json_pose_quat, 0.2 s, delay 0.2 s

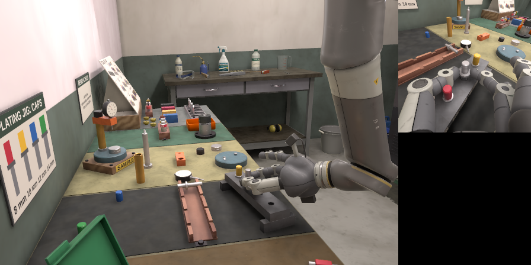R 498 -128 67, 70 -65 -30, -67 -74 2, 18, tips 0 -21 175, 30 95 176, 0 20 178, -30 95 176. Camera 687 592 425, -7 -95 -30, -100 9 -4
{"arm": {"position": [0.498, -0.128, 0.067], "rotation": [0.223, 0.754, -0.285, 0.548], "gripper": 0.018, "thumb": [0.000, -0.021, 0.175], "index": [0.030, 0.095, 0.176], "middle": [0.000, 0.020, 0.178], "ring": [-0.030, 0.095, 0.176]}}

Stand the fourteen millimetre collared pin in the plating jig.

{"arm": {"position": [0.497, -0.128, 0.067], "rotation": [0.224, 0.754, -0.281, 0.550], "gripper": 0.022, "thumb": [0.000, -0.024, 0.175], "index": [0.030, 0.096, 0.176], "middle": [0.000, 0.022, 0.178], "ring": [-0.030, 0.094, 0.176]}}
